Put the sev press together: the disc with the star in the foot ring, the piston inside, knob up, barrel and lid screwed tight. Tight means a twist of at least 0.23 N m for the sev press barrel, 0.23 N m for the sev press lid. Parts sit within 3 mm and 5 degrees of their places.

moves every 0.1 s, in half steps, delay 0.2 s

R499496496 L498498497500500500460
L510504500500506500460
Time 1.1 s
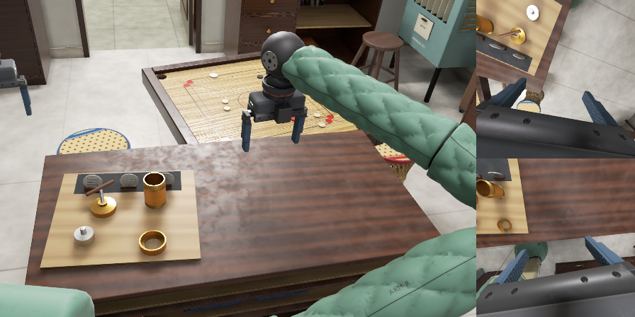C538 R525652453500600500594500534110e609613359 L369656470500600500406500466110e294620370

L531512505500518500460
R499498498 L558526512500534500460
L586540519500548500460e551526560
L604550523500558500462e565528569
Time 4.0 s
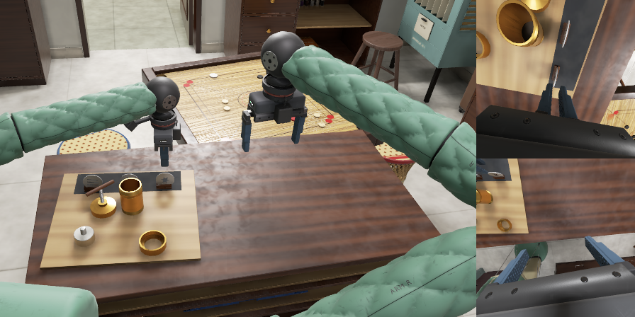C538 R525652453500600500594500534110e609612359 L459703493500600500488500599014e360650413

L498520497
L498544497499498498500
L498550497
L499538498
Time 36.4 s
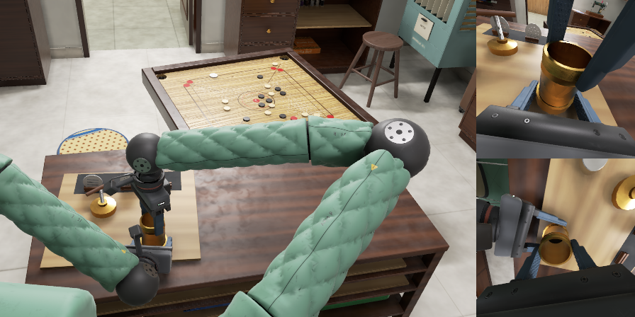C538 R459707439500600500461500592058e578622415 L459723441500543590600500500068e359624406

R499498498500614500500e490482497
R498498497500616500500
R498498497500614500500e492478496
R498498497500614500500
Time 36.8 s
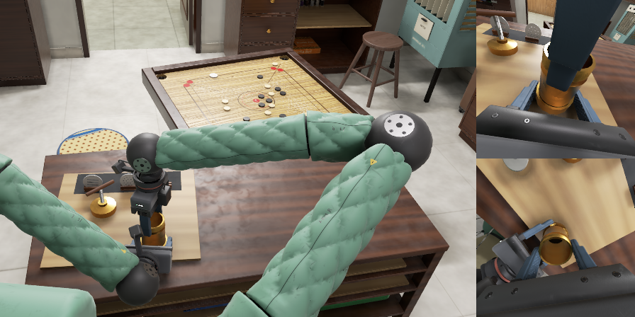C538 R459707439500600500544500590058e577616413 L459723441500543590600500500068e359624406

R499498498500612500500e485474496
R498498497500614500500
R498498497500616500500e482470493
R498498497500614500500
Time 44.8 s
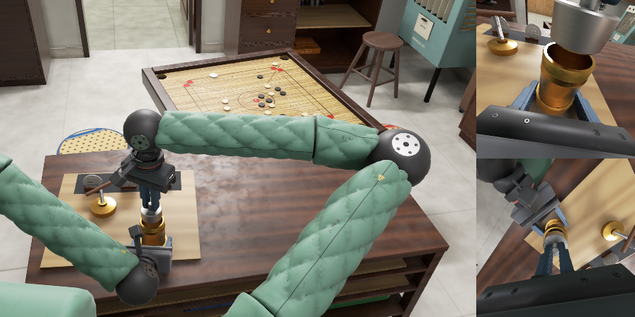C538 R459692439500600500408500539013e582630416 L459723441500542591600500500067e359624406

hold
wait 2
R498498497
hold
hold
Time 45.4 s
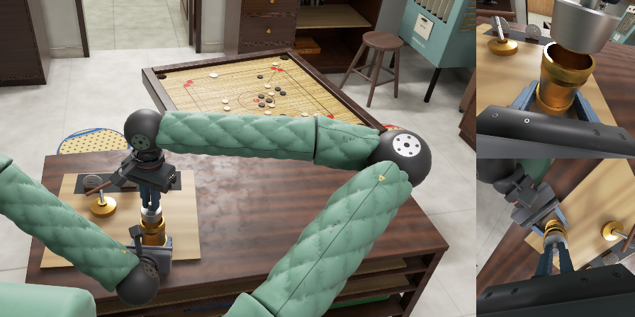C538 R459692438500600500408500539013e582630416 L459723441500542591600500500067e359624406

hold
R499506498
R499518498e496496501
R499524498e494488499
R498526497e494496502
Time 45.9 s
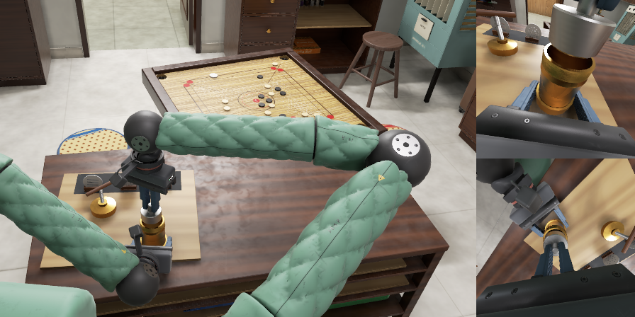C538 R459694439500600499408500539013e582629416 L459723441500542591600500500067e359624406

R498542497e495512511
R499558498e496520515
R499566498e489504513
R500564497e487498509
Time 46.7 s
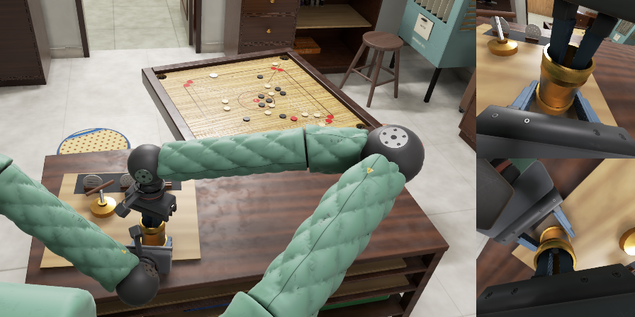C538 R459716439500600500408500539013e579629419 L459723441500542591600500500067e359624406

hold
hold
R499496498500500500510
R499498498500500500504
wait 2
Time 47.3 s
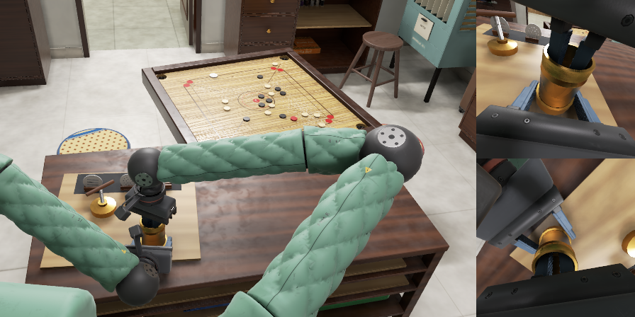C538 R459717439500600500408500539015e579629419 L459723441500542591600500500067e359624406

R499484498
R499464498
R498442497
R498426497
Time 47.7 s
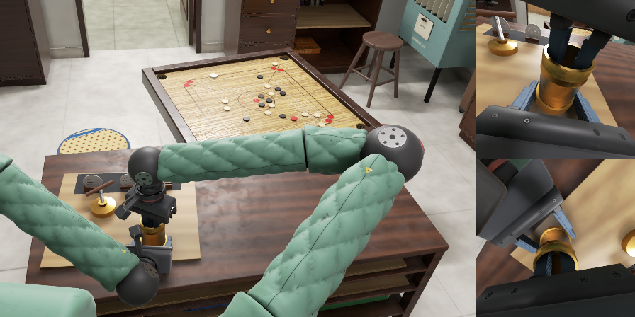C538 R459714439500600500408500539016e579628418 L459723441500542591600500500067e359624406

R498424497e506486488
R498434497e504492492
R499458498
R499478498
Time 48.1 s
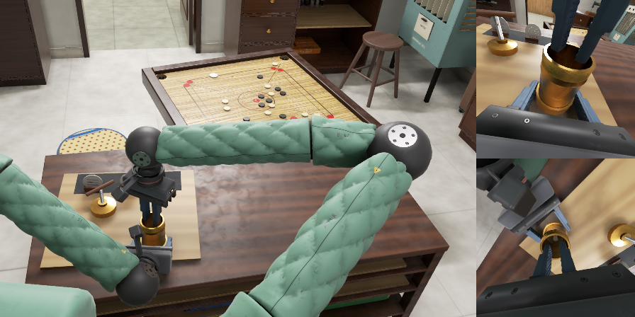C538 R459700438500600500408500539017e580624415 L459723441500542591600500500067e359624406

hold
hold
hold
R481500509502498499540
R463502524502496499540
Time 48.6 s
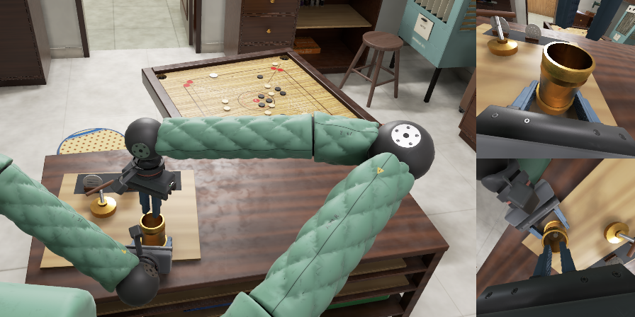C538 R459697439500600500408500539017e581623414 L459723441500542591600500500067e359624406

R437504543500494500540
R418506560500492500540e412484559
R406508568500492500532e401490565
R401508572501492502500e394494562
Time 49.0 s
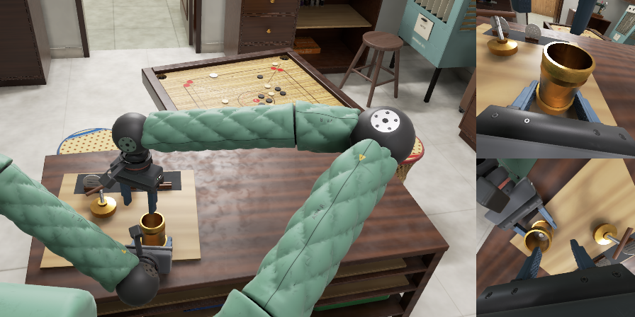C538 R447699448501600500406501535069e567618423 L459723441500542591600500500067e359624406

R403506571501492502500e395498557
R413506564501492502500e405504549
R432504549501494502500e425508540
R456500532503496500500e450510526
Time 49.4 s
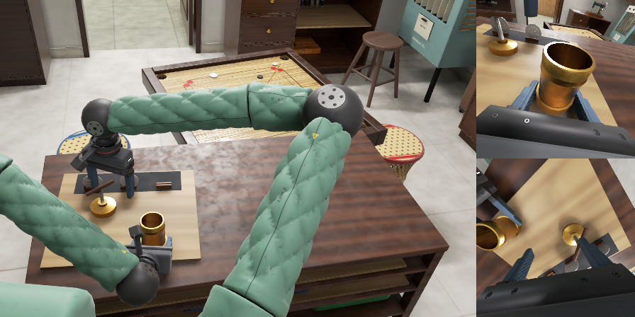C538 R427701463500600499404501529089e545616434 L459723441500542591600500500067e359624406

R481496514e476510515
Re489508508
R499496498
R499498498500500500500
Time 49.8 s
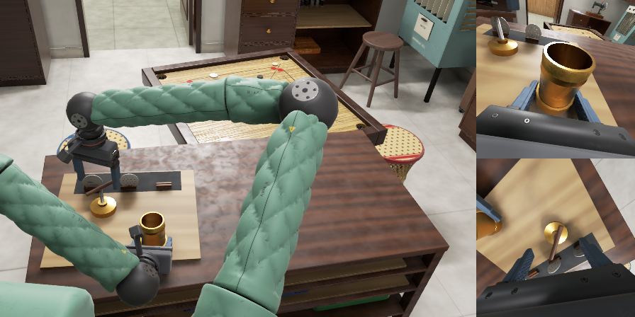C538 R421701468500600500404500527089e539616437 L459723441500542591600500500067e360624406

hold
hold
R499496496
hold
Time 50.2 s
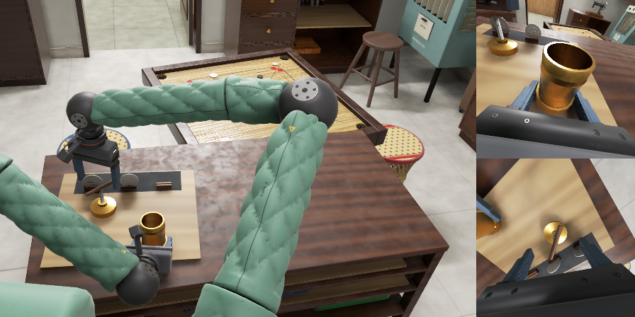C538 R421702468500600500404500527089e539616437 L459723441500542591600500500067e359624406

hold
hold
R499514498
R499534498
R500552497
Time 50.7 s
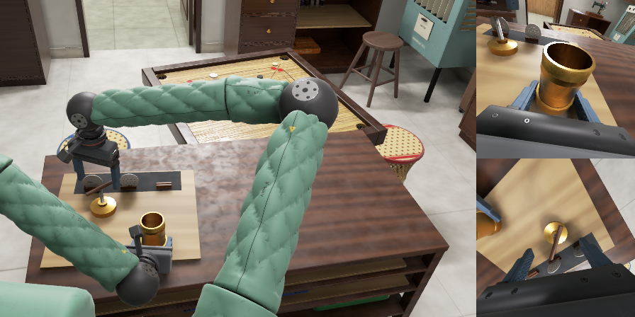C538 R421702468500600500404500527089e539617437 L459723441500542591600500500067e359624406

R500562497
R499568496
R498564497e488540524
R498550497
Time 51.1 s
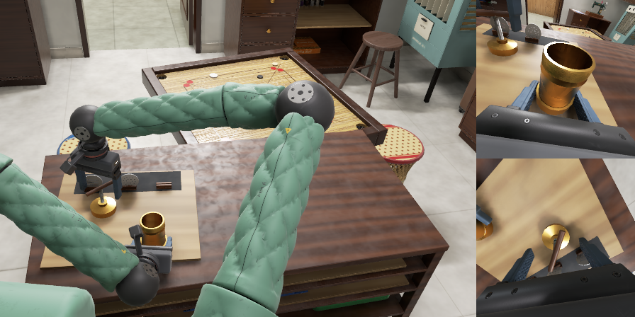C538 R421714468500600500404500527089e537621440 L459723441500542591600500500067e359624406

R499532498
R499514498
hold
hold
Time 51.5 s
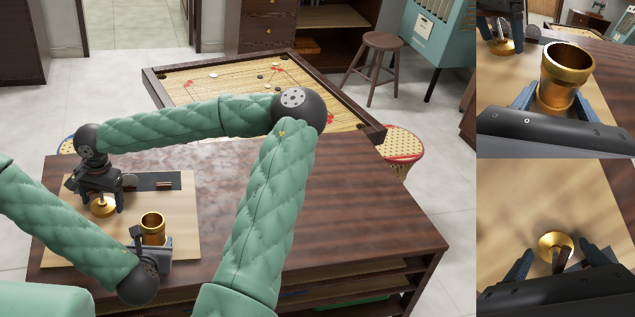C538 R421725468500600500404500527089e536625442 L459723441500542591600500500067e359624406

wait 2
R499496496500500500460
R499496496500500500460
R499498498500500500460
R499498498500500500460
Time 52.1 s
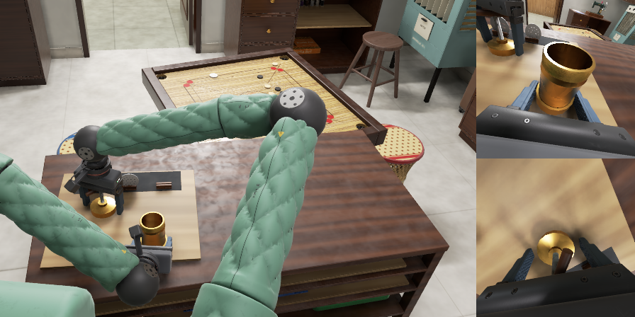C538 R421725468500600500404500527070e536625442 L459723441500542591600500500067e359624406

R499498498500500500490
R499498498500500500490
R499486498500498500490
R499466498500494500500
R501440494500488500500
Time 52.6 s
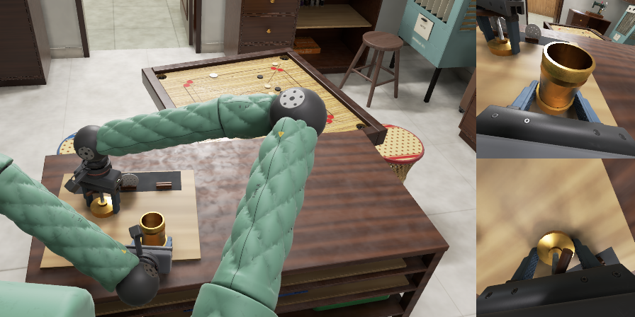C538 R421724468500600500404500527067e536625442 L459723441500542591600500500067e359624406

R504422492500482500500
R514414485501470502500e525490484
R531414475502454499500e545496480
R553430457502440499500e566506475
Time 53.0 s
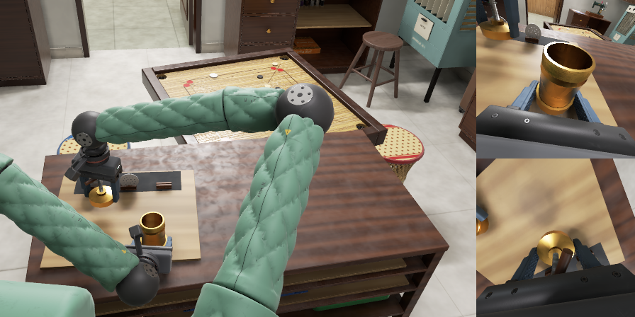C538 R422710466500600500401500512067e541620438 L459723441500542591600500500067e359624406

R572450440500424500500e584520469
R585468430499414498500e588510458
R590482427499412498500e590508450
R592486426499410498500
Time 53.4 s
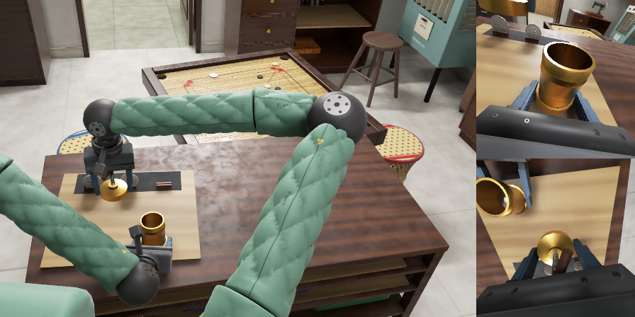C538 R437699455500600500408500460067e558621430 L459723441500542591600500500067e359624406

R589490428499414498500
R572494440499430498500
R548504457500452500500
R525508477500474500500
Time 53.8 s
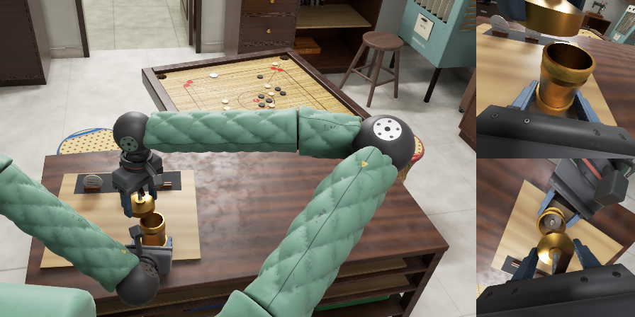C538 R456697441500600500448500414067e578627418 L459723441500542591600500500067e359624405

R507502490499490498500
hold
hold
R500496497
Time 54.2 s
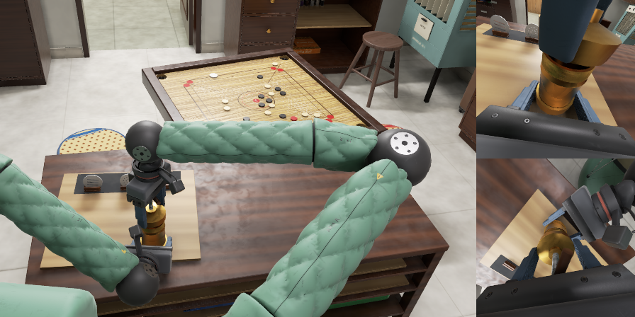C538 R459698438500600500459500409067e581629417 L459723441500542591600500500067e359624405

R500496497
hold
hold
R499506498e501518509
R500518497e501520509
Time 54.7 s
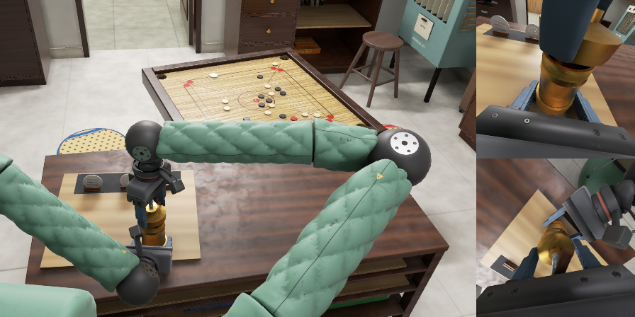C538 R459699438500600500459500409067e582629416 L459723441500542591600500500067e359624406

R500520497
R499514498500506500500
R498506497500534500500
R498500497500566500500e497498502
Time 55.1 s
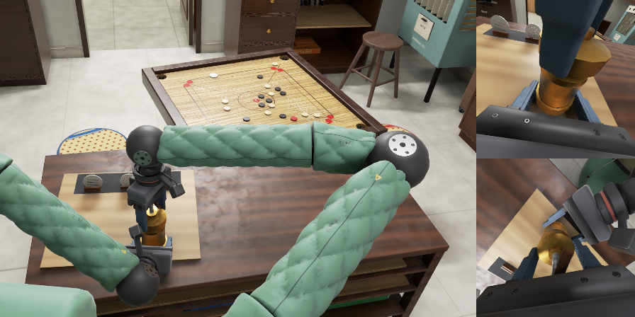C538 R459702438500600500458500409067e582631417 L459723441500542591600500500067e359624406

R498500497500590500500
R498500497500602500500e496490501
R498500497500610500500
R498500497500612500500e496488498
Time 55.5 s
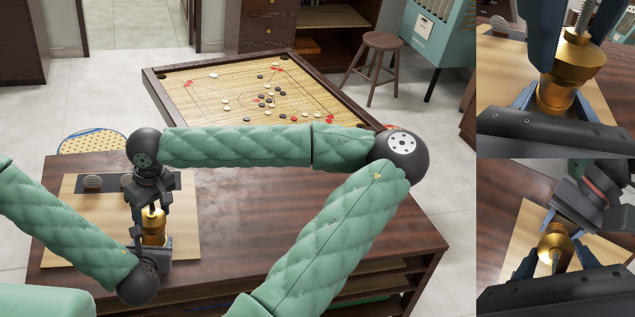C538 R459703438500600500419500441067e581628417 L459723441500542591600500500067e359624406

R498500497500610500500
R498498497500608500500e496488498
R498498497500610500500
R499498498500614500500
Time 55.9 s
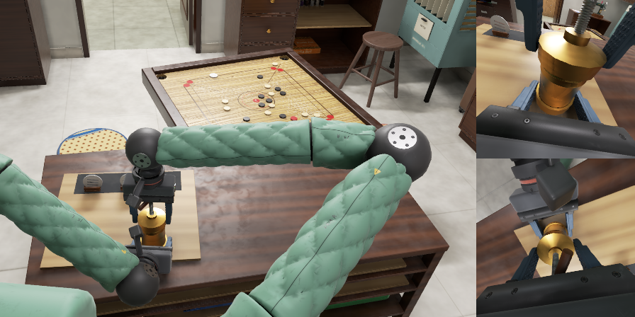C538 R459703438500600500402500519067e580624415 L459723441500542591600500500067e359624406

R499498498500614500500e493482498
R499498498500614500500
R499498498500614500500e490482497
R499498498500616500500
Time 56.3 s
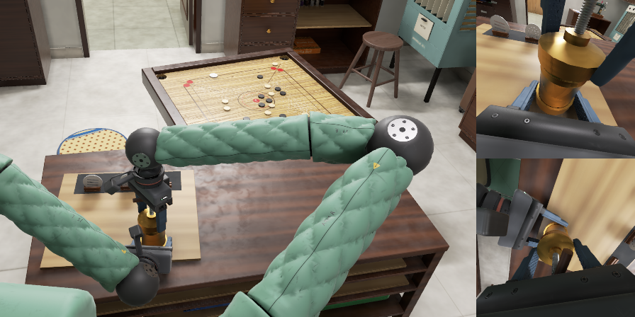C538 R459703438500600500449500586067e578619414 L459723441500542591600500500067e359624406

R499498498500614500500
R499498498500614500500e486476495
R499498498500612500500
R499498498500614500500e484472495
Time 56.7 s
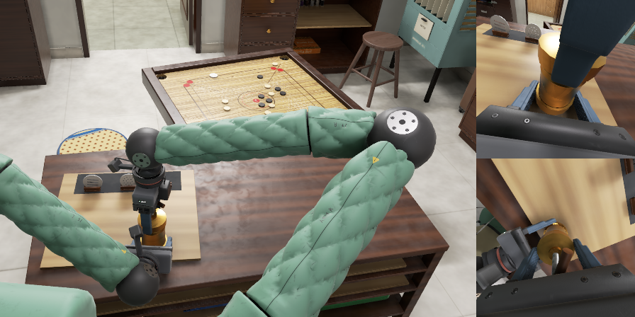C538 R459703438500600500531500595067e576612411 L459723441500542591600500500067e359624406

R499498498500614500500
R499498498500614500500e481468491
R500498497500614500500
R500498497500614500500
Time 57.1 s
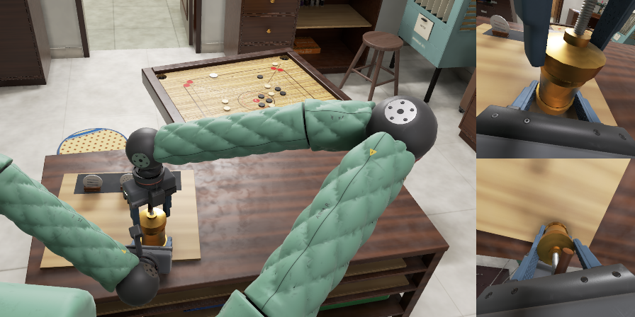C538 R459703439500600500592500539067e573604408 L459723441500542591600500500067e359624406

R499496498500614500500e473462490
R498496497500616500500
R499496496500618500500
R499496496500620500500
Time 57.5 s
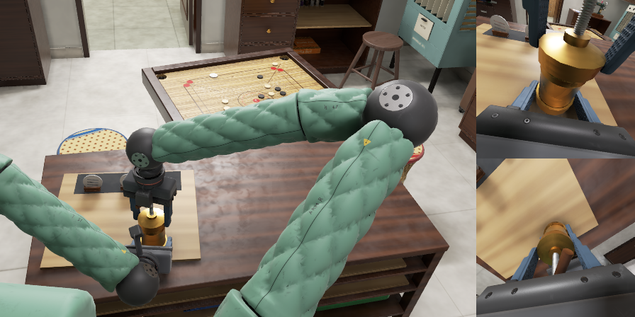C538 R459703439500600500590500456067e568594404 L459723441500543590600500500067e359624406

R499496496500618500500e453448480
R499496496500608500500e474478494
R500496497500592500500e485494503
R500496497500558500500
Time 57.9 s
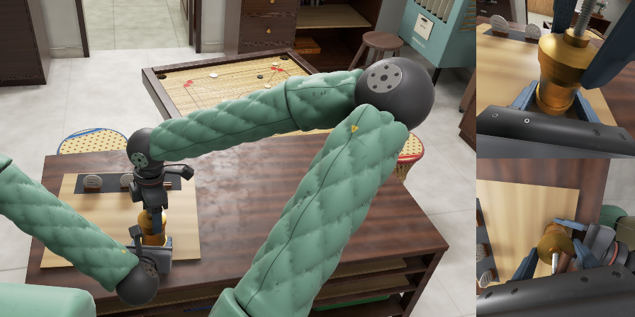C538 R459703438499600500523500403067e560584398 L459723441500542591600500500067e359624406

R499496498500526500500
R498496497
hold
R498498497500500500522
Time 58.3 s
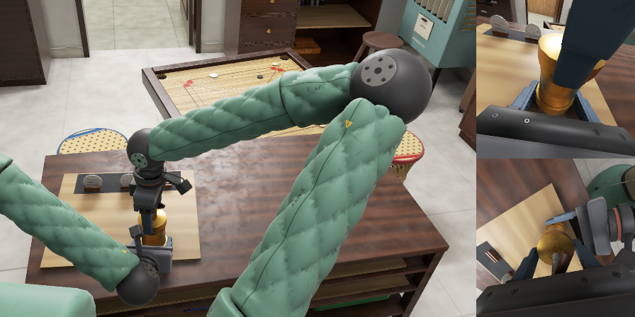C538 R459703438499600500487500401067e559582397 L459723441500543590600500500067e359624406

R498498497499496498500
R498498497499492498500
R499496498500472500500
R499496498500446500500
